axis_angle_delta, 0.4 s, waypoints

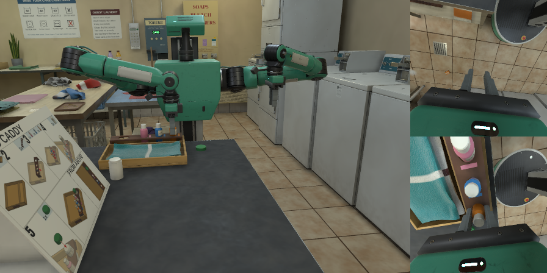R 426 -91 72, -1 0 -100, -100 1 1, 29. L 400 347 164, -1 0 -100, -100 3 1, 26. Base. Camera 1691 -96 443, -95 11 -30, 12 99 -2

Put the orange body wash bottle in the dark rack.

right position: 0.0 0.0 0.0; gripper: 4.6
left position: 0.0 0.0 0.0
base: 0.0 0.0 0.0
